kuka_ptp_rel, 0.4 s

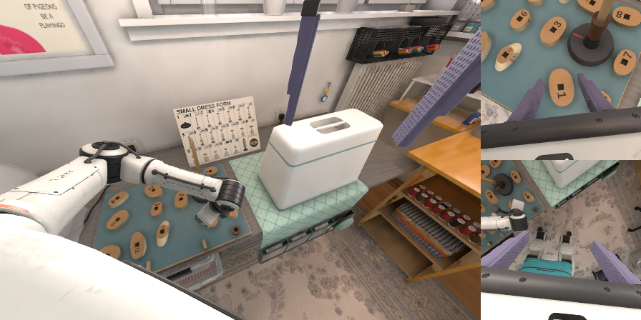R joints 140 15 -101 84 -42 98 -112, 370 -36 516, 0 0 -100, 0 -100 0, 128. L joints 63 37 -97 114 49 -107 157, 375 252 74, 13 49 -86, 97 -24 1, 69. Torso joints 390. Base. Camera 146 28 632, 67 25 -70, 35 -94 0

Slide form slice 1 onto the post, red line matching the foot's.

L: PTP_REL {A1 -0.54, A2 -0.46, A3 -0.01, A4 -0.55, A5 -0.14, A6 -0.04, A7 0.83}
